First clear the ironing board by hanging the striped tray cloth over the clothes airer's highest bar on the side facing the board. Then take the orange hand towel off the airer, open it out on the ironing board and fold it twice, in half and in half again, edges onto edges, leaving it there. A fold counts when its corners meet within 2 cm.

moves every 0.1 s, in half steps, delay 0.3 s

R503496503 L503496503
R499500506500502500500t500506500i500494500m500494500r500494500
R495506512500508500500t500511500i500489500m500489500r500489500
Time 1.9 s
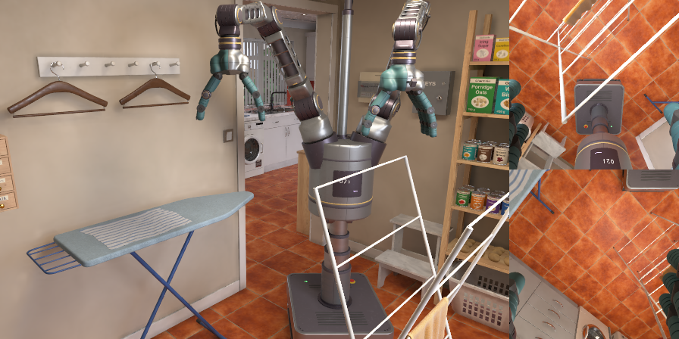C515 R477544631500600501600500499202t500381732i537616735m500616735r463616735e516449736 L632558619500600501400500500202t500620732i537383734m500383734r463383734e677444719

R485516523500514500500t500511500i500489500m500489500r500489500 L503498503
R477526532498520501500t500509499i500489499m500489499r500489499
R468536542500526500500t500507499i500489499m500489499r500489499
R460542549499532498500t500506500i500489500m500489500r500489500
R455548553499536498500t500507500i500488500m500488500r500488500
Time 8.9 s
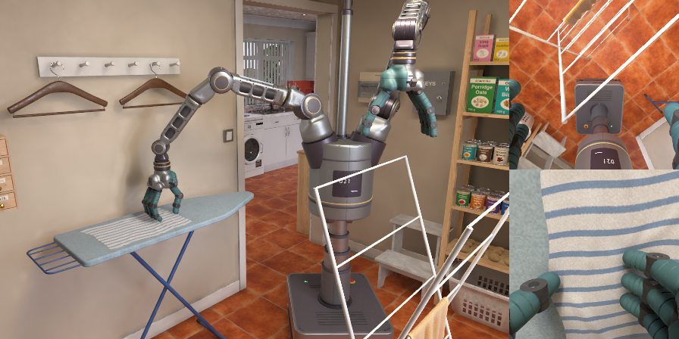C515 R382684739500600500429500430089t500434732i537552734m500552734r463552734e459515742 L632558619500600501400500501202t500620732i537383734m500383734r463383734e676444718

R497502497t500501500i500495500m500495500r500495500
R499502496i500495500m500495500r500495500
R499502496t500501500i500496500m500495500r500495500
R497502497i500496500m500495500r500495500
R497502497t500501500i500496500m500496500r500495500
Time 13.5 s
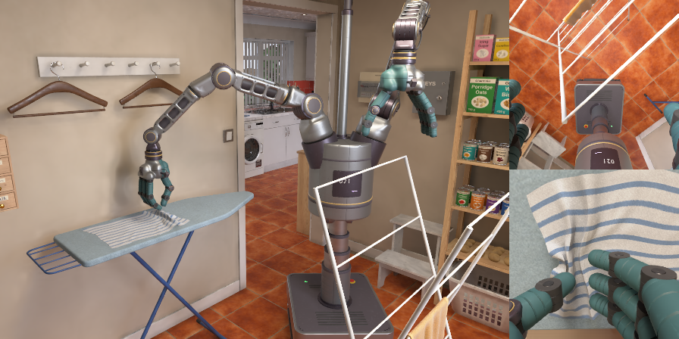C515 R374669730499600499429499430019t500458732i537505735m500505734r463505734e461510739 L632558619500600501400500501202t500620732i537383734m500383734r463383734e677444718

Rt500504500
Rt500505500
Rt500504500
Rt500504500
Rt500504500
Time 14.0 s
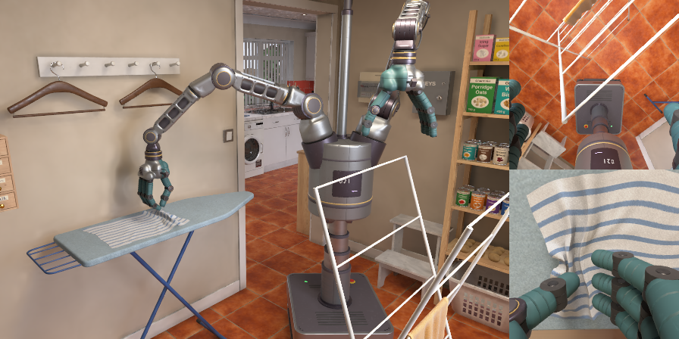C515 R374669730499600499429499430015t500465732i537509734m500509735r463509734e461510739 L632558619500600501400500501202t500620732i537383734m500383734r463383734e677444718

Rt500504500
Rt500504500
Rt500504500
Rt500504500
Rt500504500
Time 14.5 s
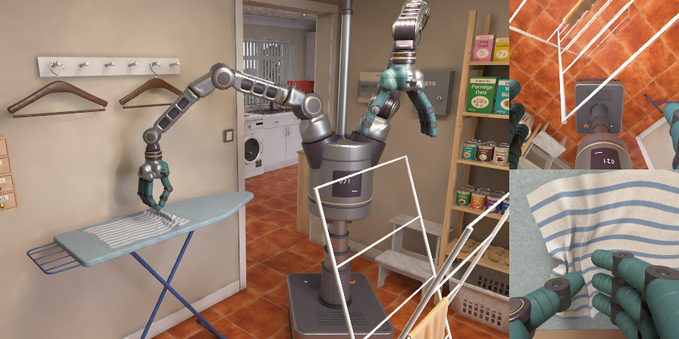C515 R374669730499600499429499430010t500471731i537509734m500509735r463509734e461510739 L632558619500600501400500501202t500620732i537383734m500383734r463383734e677444718

Rt500504500
Rt500504500
R503496503i500510500m500510500r500509500
R506500508t500496500i500515500m500515500r500515500
R513504513t500489501i500517500m500517500r500517500
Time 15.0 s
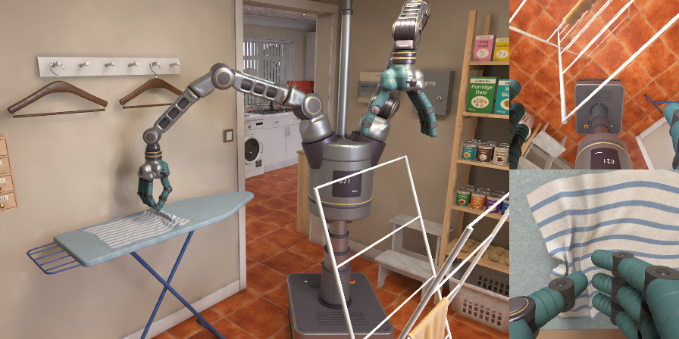C515 R374669730499600499429499430004t500476731i537509734m500509735r463509734e461510739 L632558619500600501400500501202t500620732i537383734m500383734r463383734e677444718

R517506517t500484500i500518500m500518500r500518500
R517504517t500483500i500518500m500518500r500518500
R517504517
R516506516
R516510516
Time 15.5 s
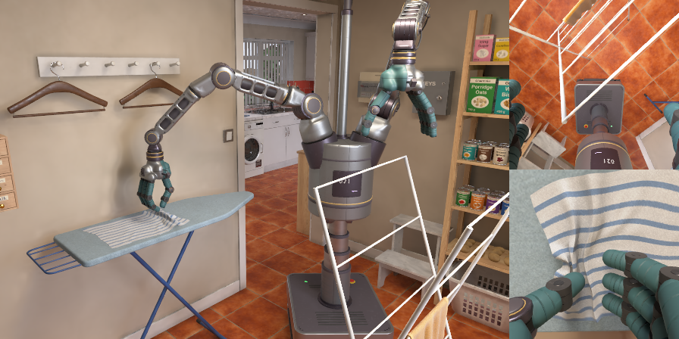C515 R376670732499600499429499430036t500466732i537530734m500530734r463530734e462509740 L632558619500600501400500501202t500620732i537383734m500383734r463383734e677444718

R514512514
R512512511
R509514508
R508516506
R507516505
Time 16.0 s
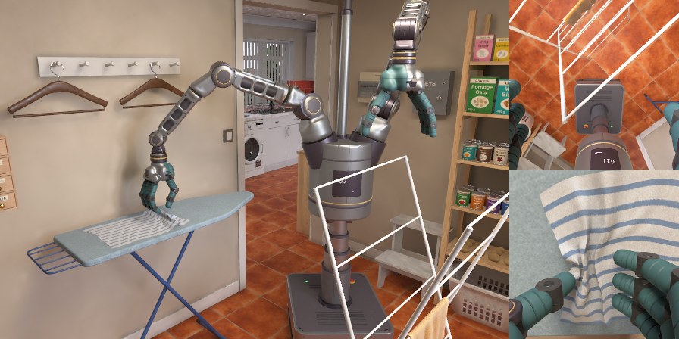C515 R380674736499600499429499430054t500457732i537540734m500540734r463540734e461509742 L632558619500600501400500501202t500620732i537383734m500383734r463383734e677444718

R504516505
R503514503
R503516503
R503516503
R503516503
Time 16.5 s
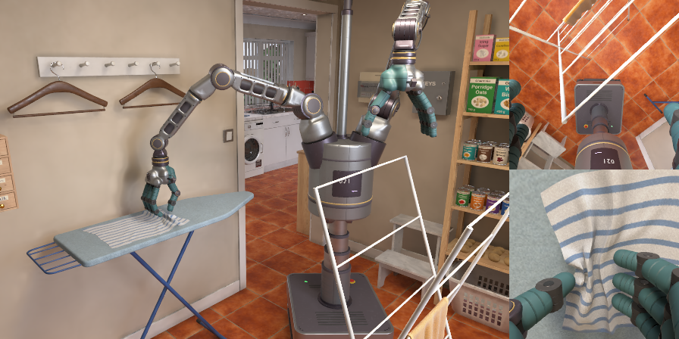C515 R381679737499600499429499430054t500457732i537540734m500540734r463540734e460512742 L632558619500600501400500501202t500620732i537383734m500383734r463383734e677444718

R501512502
R501506502
hold
hold
hold
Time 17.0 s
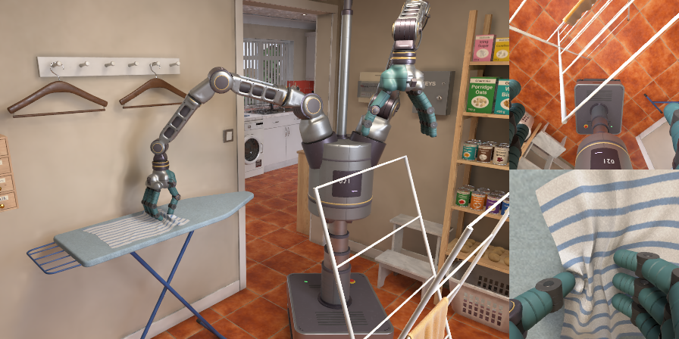C515 R381684737499600499429499430054t500457732i537540734m500540734r463540734e459515742 L632558619500600501400500501202t500620732i537383734m500383734r463383734e677444718

hold
R503494503
R503492503
hold
R504494502
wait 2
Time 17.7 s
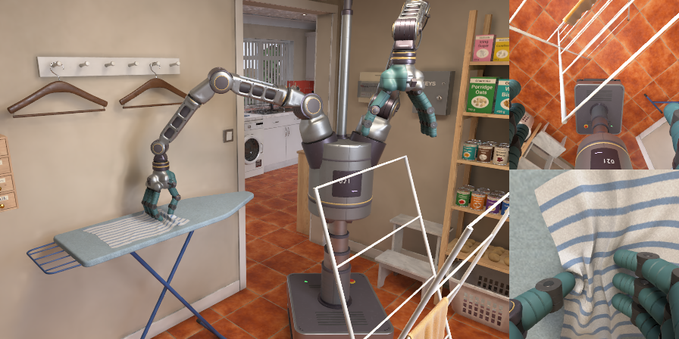C515 R381683737499600499429499430054t500457732i537540734m500540734r463540734e459515742 L632558619500600501400500501202t500620732i537383734m500383734r463383734e677444718

hold
R504494505t500504500i500496500m500496500r500496500
R505492506t500505500i500495500m500495500
R506492508r500496500
R508494506t500504500i500495500m500495500r500496500
R508496506t500504500i500496500m500495500r500496500
R505496506t500504500i500495500m500495500r500496500
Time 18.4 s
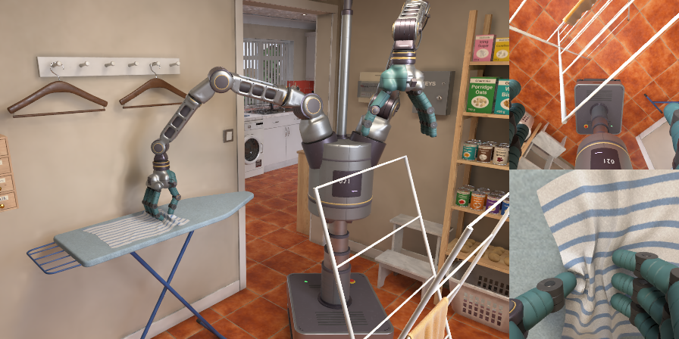C515 R381683737499600499429499430047t500461732i537536734m500536734r463537734e459514742 L632558619500600501400500501202t500620732i537383734m500383734r463383734e677444718

R505496506t500504500i500496500m500495500r500496500
R506496508t500504500i500496500m500495500r500496500
R508496506t500504500i500496500m500495500r500496500
R508496506t500504500i500496500m500495500r500496500
R508496506t500504500i500496500m500495500r500496500
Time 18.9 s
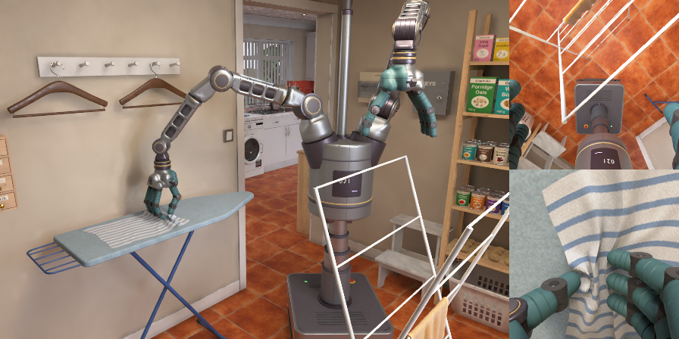C515 R383683738499600499429499430034t500467732i537530734m500529734r463531734e459513743 L632558619500600501400500501202t500620732i537383734m500383734r463383734e677444718

R506496508t500504500i500495500m500495500r500496500
R506496508t500504500i500495500m500495500r500496500
R508496506t500504500i500495500m500495500r500496500
R508496506t500504500i500495500m500495500r500496500
R507494505t500504500i500495500m500495500r500496500
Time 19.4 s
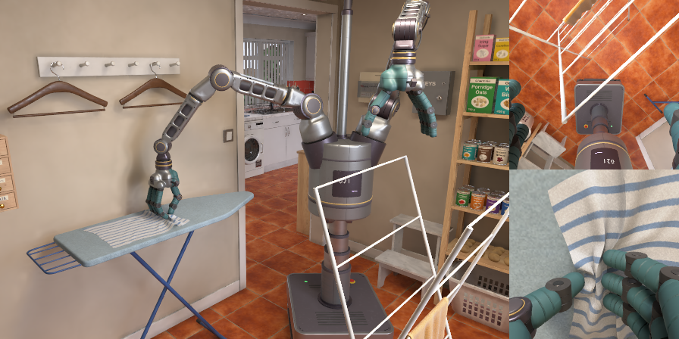C515 R384683740499600499429499430022t500472731i537524734m500522734r463526734e460512743 L632558619500600501400500501202t500620732i537383734m500383734r463383734e677444718

R505494506t500504500i500495500m500495500r500496500
R506496508t500504500i500495500m500495500r500496500
R506496508t500504500i500495500m500495500r500496500
Rt500504500i500495500m500495500r500496500
R503494503t500504500i500495500m500495500r500495500
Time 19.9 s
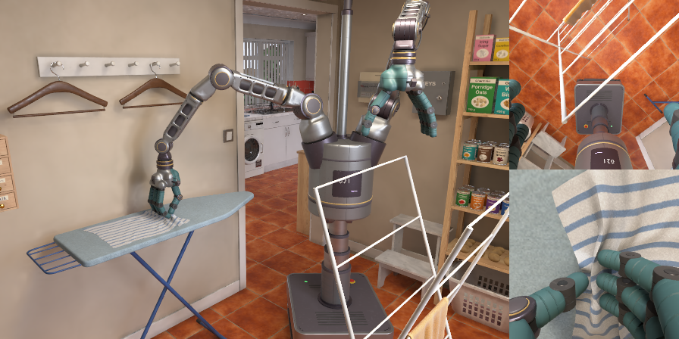C515 R385683741499600499429499430008t500478731i537516735m500514735r463519734e460511744 L632558619500600501400500501202t500620732i537383734m500383734r463383734e677444718

Rt500504500i500495500m500495500r500495500
Rt500504500i500495500m500495499r500495500
Rt500502500i500495500m500497499r500495500
Rt500501499r500495500
Rr500495500
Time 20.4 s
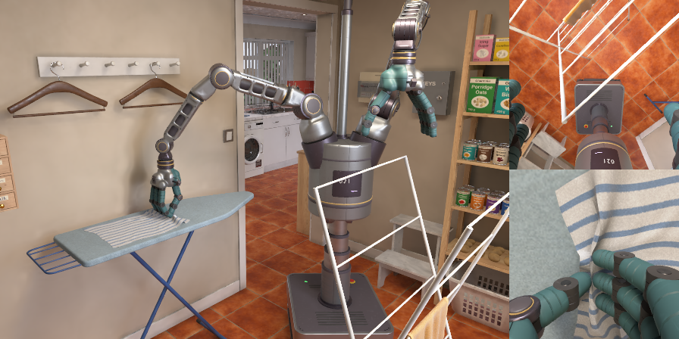C515 R386683742499600499429499430000t500481732i537509735m500510736r463513734e460510744 L632558619500600501400500501202t500620732i537383734m500383734r463383734e677444718

Rt500506498i500498499m500495498r500499499
Rt500513495i500495497m500491496r500497497
Rt500520492i500491496m500488495r500494497
Rt500521491i500492496m500486494r500493497
hold
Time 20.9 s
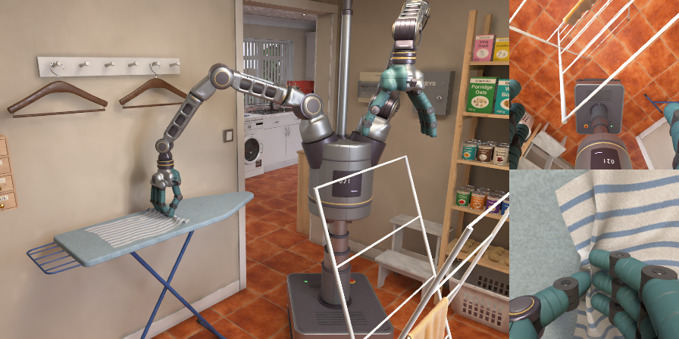C515 R386683742499600499429499430000t500482732i537504734m500510736r463507734e460510744 L632558619500600501400500501202t500620732i537383734m500383734r463383734e677444718

hold
Ri500499500
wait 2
R503488500
R503478500
R501466502
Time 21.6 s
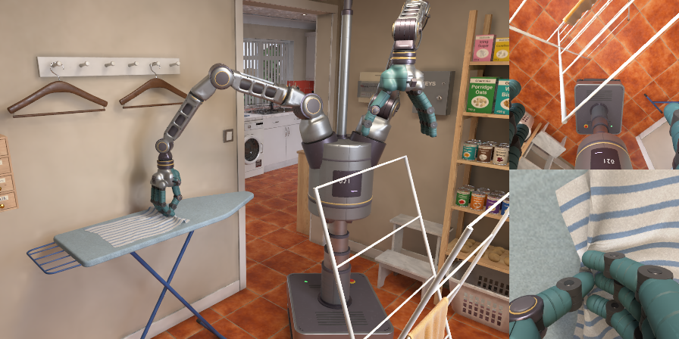C515 R386683742499600499429499430000t500486731i537496730m500513736r463500731e460510744 L632558619500600501400500501202t500620732i537383734m500383734r463383734e677444718

R501460502
R499454498
R496450495
R492444491
R487436487
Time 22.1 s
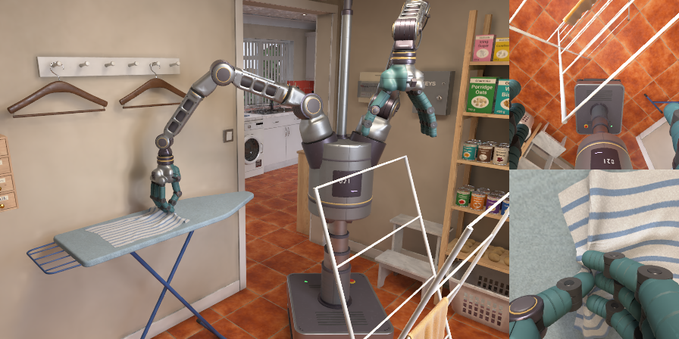C515 R385675741498600499429498430000t500486731i537496730m500513736r463500731e462505744 L632558619500600501400500501202t500620732i537383734m500383734r463383734e677444718

R486434486
R486438486
R490448490
R492462494
R496476498
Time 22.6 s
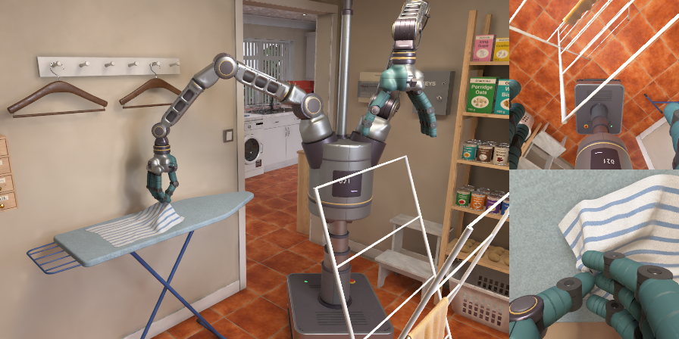C515 R382661738499600499429498430000t500486731i537496730m500513736r463500730e465498744 L632558619500600501400500501202t500620732i537383734m500383734r463383734e676444718

R502490499
hold
hold
hold
hold
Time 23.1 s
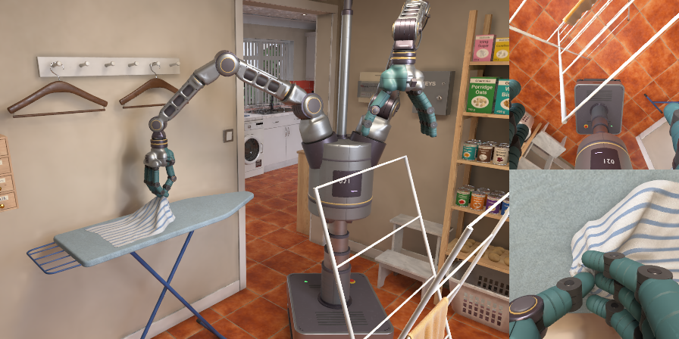C515 R381655736499600499429499430000t500486731i537496730m500513736r463500730e467495743 L632558619500600501400500501202t500620732i537383734m500383734r463383734e677444718

hold
hold
hold
hold
hold
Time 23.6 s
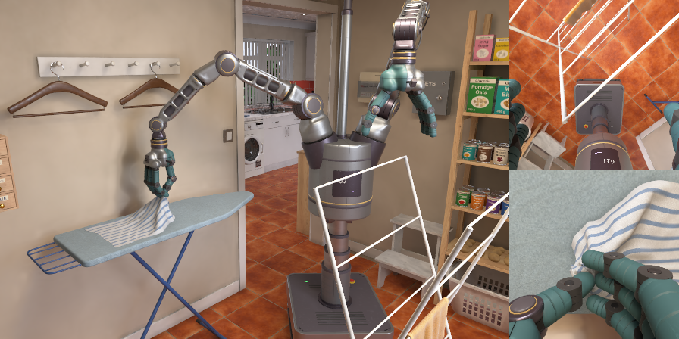C515 R381655736499600499429499430000t500486731i537496730m500513736r463500730e467495743 L632558619500600501400500501202t500620732i537383734m500383734r463383734e677444718

hold
hold
R496484495
R491472486
R484454477
R479444468
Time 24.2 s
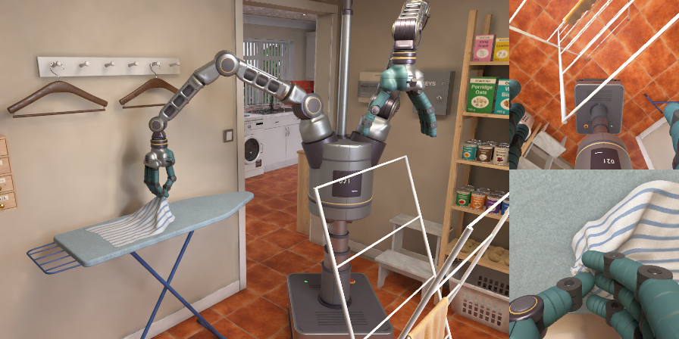C515 R380655736499600499429499430000t500486731i537496730m500513736r463500730e467495743 L632558619500600501400500501202t500620732i537383734m500383734r463383734e677444718

R473432460
R472426456
R470422455
R473420455498498501500
R477418457
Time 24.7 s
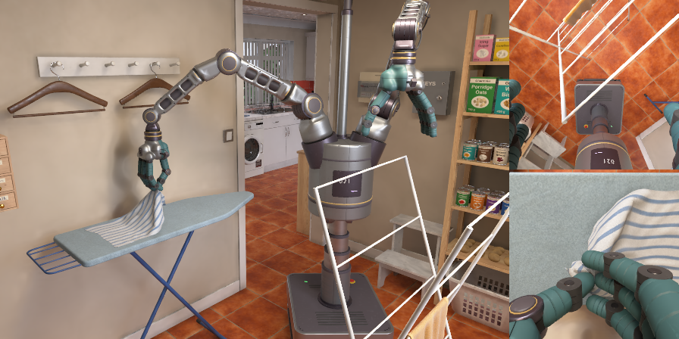C515 R375642728499600499429499430000t500486731i537496730m500513736r463500730e468494741 L632558619500600501400500501202t500620732i537383734m500383734r463383734e677444718

R482418456500496503500
R486416455499494506500
R490416454499494506500
R496414454497492505500
R498416457498490507500
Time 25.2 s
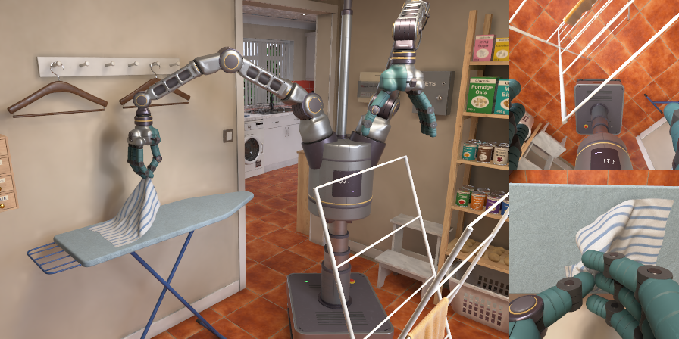C515 R368622715498600499430498428000t500486731i537495730m500513736r463500730e471492738 L632557619500600501400500501202t500620732i537383734m500383734r463383734e677444718

R504414458498490507500
R508416457498490507500
R509420461498490507500
R512430467498490507500
R509446477497492505500
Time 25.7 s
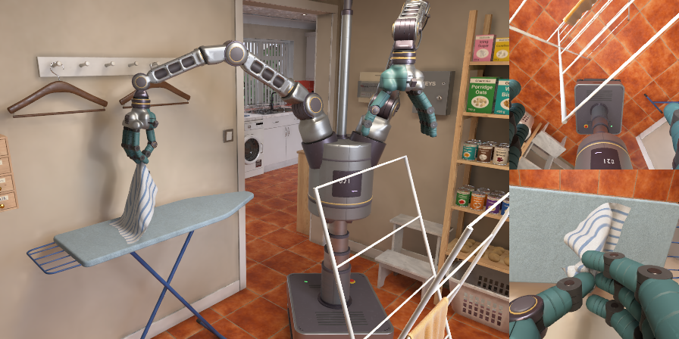C515 R366599702491600497437492422000t500486731i537495730m500513736r463500730e478482736 L632558619500600501400500501202t500620732i537383734m500383734r463383734e677444718

R507462486498494504500
R505480493
R503492497
hold
hold
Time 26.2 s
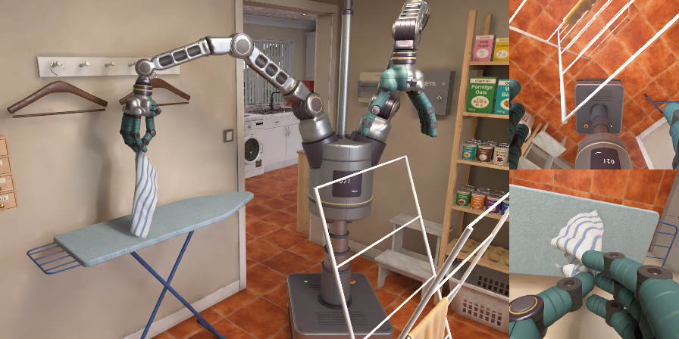C515 R368587695487599495443488419000t500486731i537495730m500513736r463500730e483476736 L632557619500600501400500501202t500620732i537383734m500383734r463383734e677444718

hold
hold
R505494503
R505494503
hold
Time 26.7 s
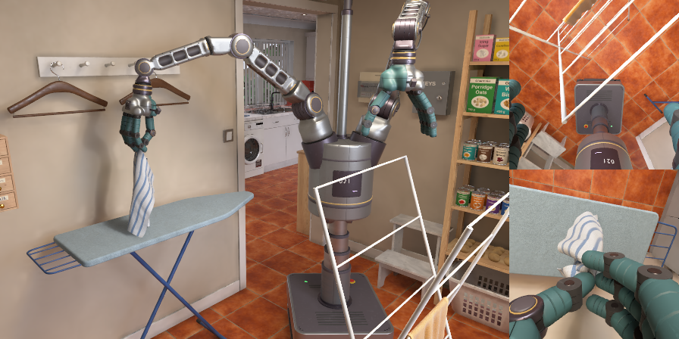C515 R368587695487599495443488419000t500486731i537495730m500513736r463500730e483476736 L632558619500600501400500501202t500620732i537383734m500383734r463383734e677444718

hold
hold
hold
hold
hold
